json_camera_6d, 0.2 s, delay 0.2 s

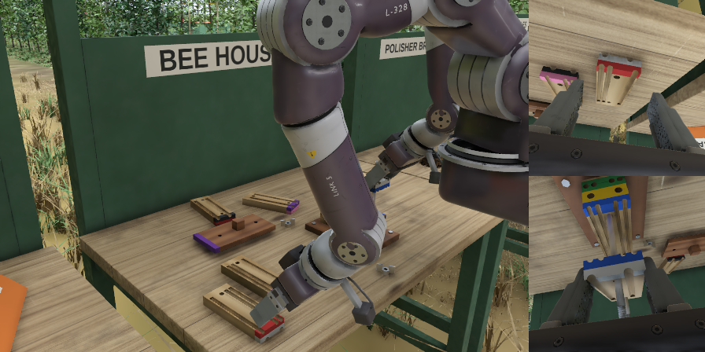R 252 9 1015, -44 57 69, -73 22 -65, 57. L 22 208 727, -44 60 67, -69 25 -68, 75. Base. Camera 514, 0 -94 -34
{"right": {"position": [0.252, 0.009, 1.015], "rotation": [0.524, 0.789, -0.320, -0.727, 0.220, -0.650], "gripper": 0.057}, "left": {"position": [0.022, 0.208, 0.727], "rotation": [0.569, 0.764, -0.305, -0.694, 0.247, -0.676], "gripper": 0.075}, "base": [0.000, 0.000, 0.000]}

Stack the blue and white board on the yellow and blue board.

{"right": {"position": [0.252, 0.067, 1.037], "rotation": [0.526, 0.786, -0.326, -0.729, 0.219, -0.649], "gripper": 0.047}, "left": {"position": [0.022, 0.208, 0.727], "rotation": [0.569, 0.764, -0.305, -0.694, 0.248, -0.676], "gripper": 0.075}, "base": [0.000, 0.000, 0.000]}
